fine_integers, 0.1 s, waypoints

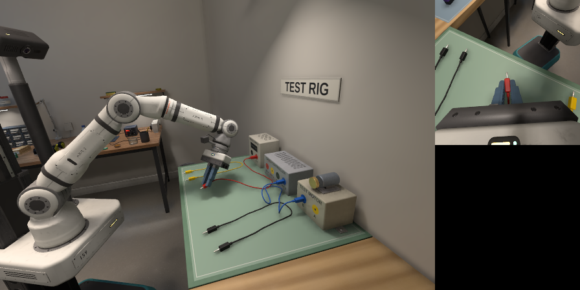R 569 182 61, -35 -51 -79, -83 56 1, 11. Camera 760 -465 442, -19 92 -33, 98 17 -9
56867,18198,6060,11887,-22293,3998,1133

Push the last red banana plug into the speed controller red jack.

60016,20413,8867,18728,-18062,6420,32
